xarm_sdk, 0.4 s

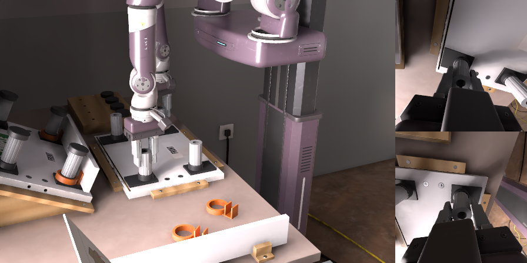R 270 -130 82, -1 0 -100, -96 -29 1, 44. L 420 160 81, 1 0 -100, -99 -14 -1, 35. Base. Camera 772 1274 671, -38 -83 -40, -91 41 1
right.set_servo_cartesian([269.8, -130.5, 81.8, 179.4, 0.3, -73.4])
right.set_gripper_position(395)
left.set_servo_cartesian([419.8, 160.4, 81.3, -179.5, 0.1, -82.0])
left.set_gripper_position(318)
base.move(0.0, 0.0, 0.0)

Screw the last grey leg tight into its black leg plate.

right.set_servo_cartesian([268.6, -130.7, 82.2, 179.8, 0.4, -21.0])
left.set_servo_cartesian([421.5, 158.9, 81.7, -180.5, 0.3, -135.1])
left.set_gripper_position(230)
base.move(0.1, 0.0, 0.0)
